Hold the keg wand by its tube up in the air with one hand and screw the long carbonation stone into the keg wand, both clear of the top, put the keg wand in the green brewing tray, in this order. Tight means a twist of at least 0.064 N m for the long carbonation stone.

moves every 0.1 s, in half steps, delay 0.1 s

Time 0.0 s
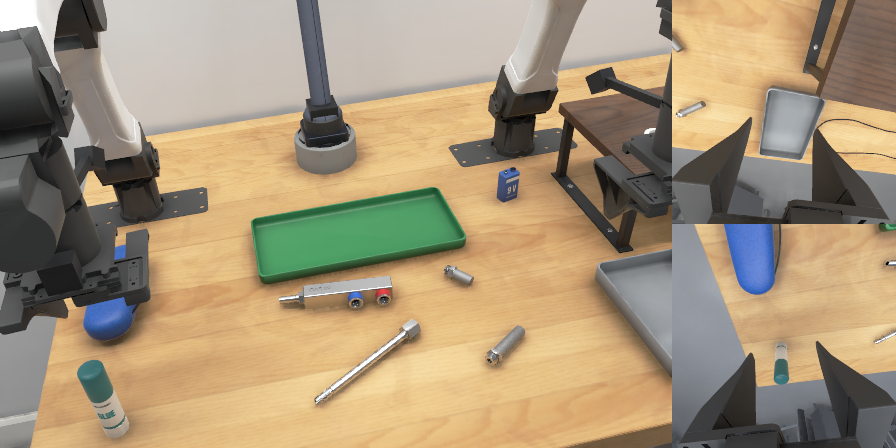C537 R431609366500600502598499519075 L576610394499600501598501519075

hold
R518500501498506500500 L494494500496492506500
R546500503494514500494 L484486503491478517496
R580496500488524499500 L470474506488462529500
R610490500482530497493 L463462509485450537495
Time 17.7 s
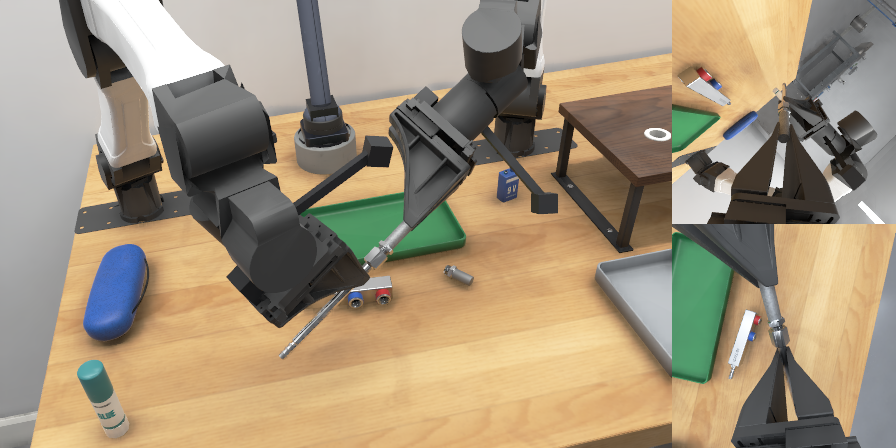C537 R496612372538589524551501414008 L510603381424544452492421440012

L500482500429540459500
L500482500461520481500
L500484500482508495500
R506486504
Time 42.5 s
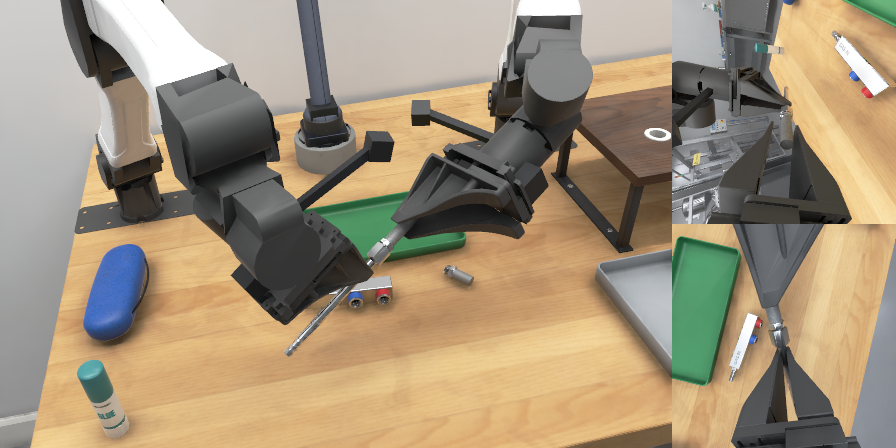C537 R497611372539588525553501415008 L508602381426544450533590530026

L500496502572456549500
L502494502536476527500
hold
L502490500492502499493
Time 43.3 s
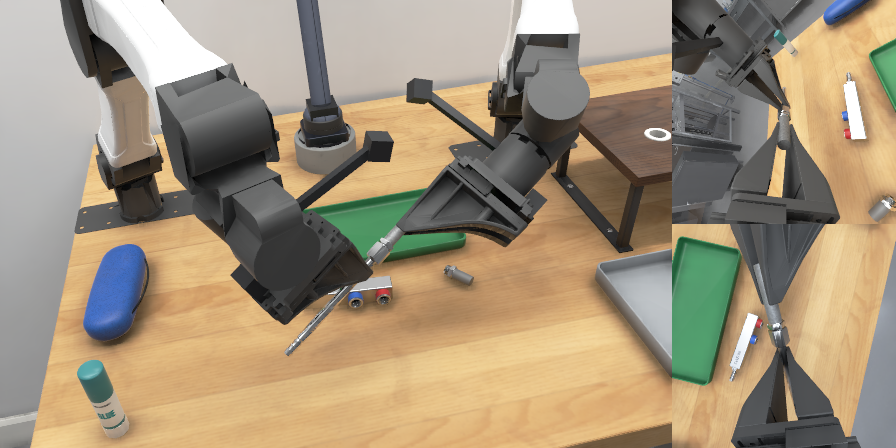C537 R497611373539588525553501415008 L508603381426545450507579561012

L499484492386566426500
L499484492384566426500
L499484492382566426500
L500484494382566424500
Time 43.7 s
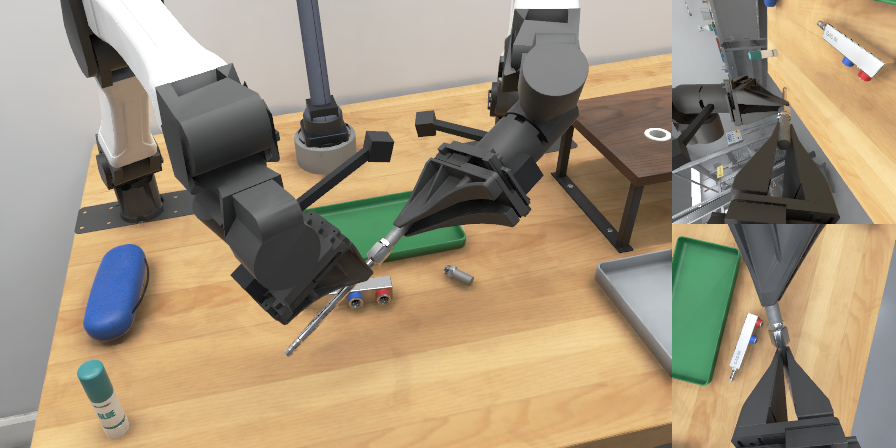C537 R497611372539589525553501415008 L508603381426545451555583493012

L502488494380566424500
L502492496382566424500
L502492496382566426500
L500490498384564426500
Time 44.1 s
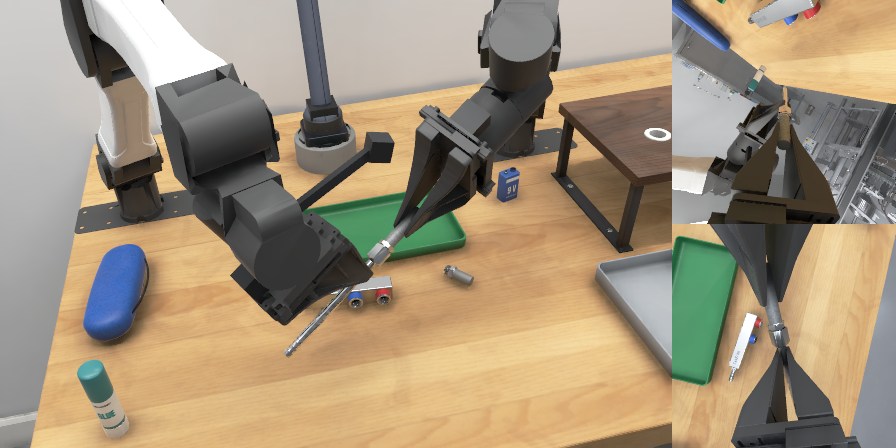C537 R497611372539589525552501415008 L508603381426545451564526427012

L500490498384564426500
L500488498384564426500
L500488498384564426500
L502488498384564426500
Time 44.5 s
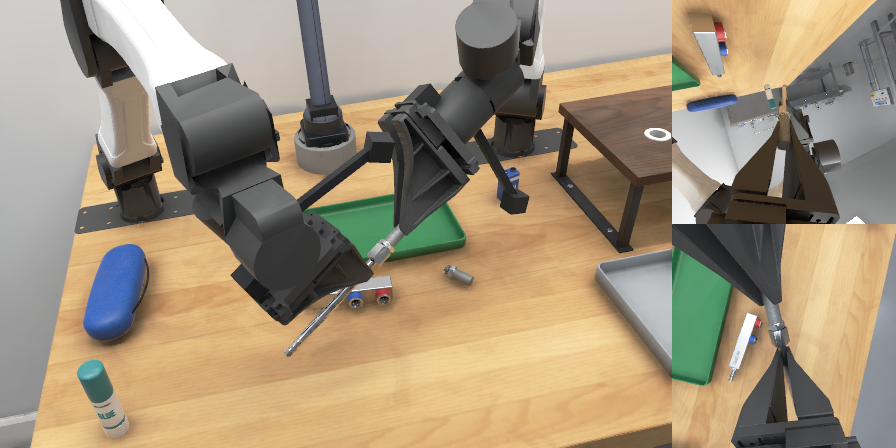C537 R497611372539589525552501415008 L508603381426545450525450417012

L502486498385564428500
L504484498389562432500
L502484500420544454500
L502482500454522477500
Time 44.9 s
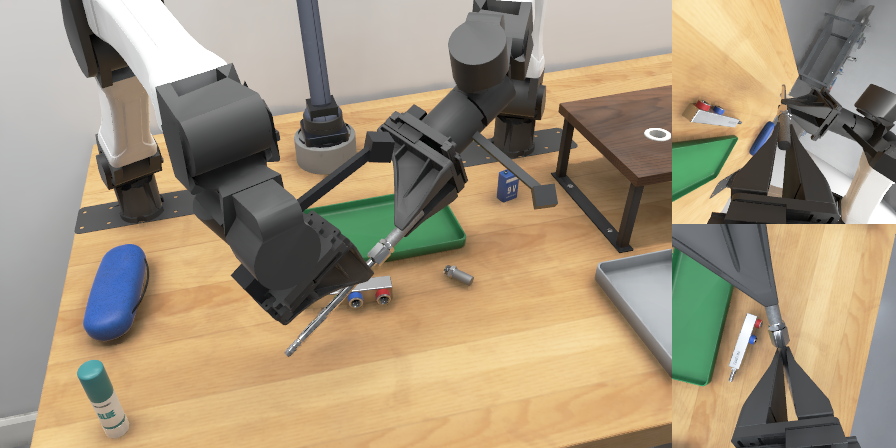C537 R497611372539589525552501415008 L508604380426545451468411467012

hold
hold
L500478496530478526514
L498476494568456551500
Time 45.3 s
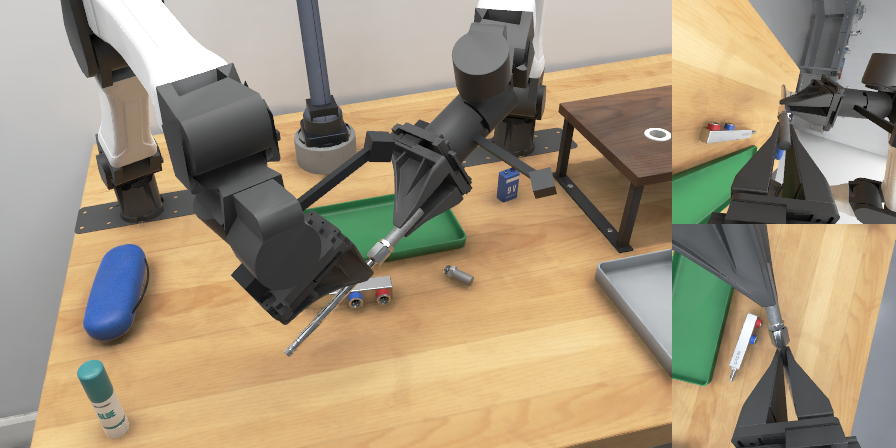C537 R497611372539589525553501415008 L508604381426545451456411486012

L499482492595440567500
L498490494606436573500
L498498496610436572500
L498504498614436574500
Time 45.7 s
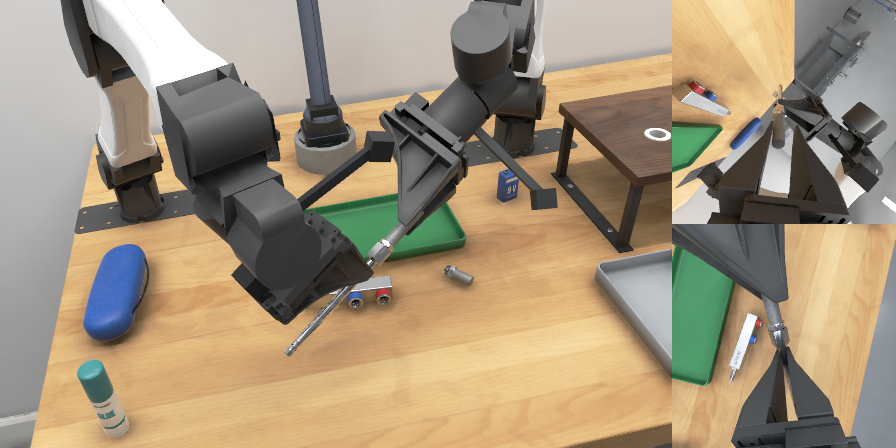C537 R497611372539589525553501415008 L508602380426544449497422437026

L502502498614434574500
L504500498614434574500
L502498498612434574500
L502498498612434574500
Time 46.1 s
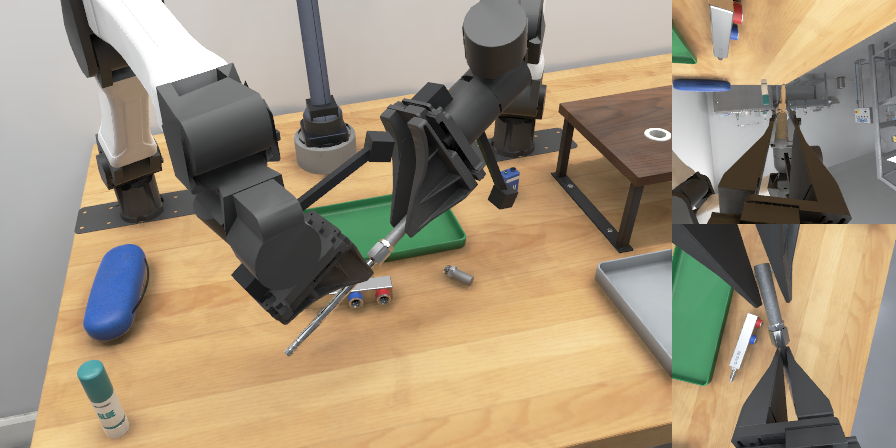C537 R497611372539589525553501415008 L508603380426545450550487414026

L502502500612434574500
L502506500612434576500
L502504500612434576500
L502500498610434576500
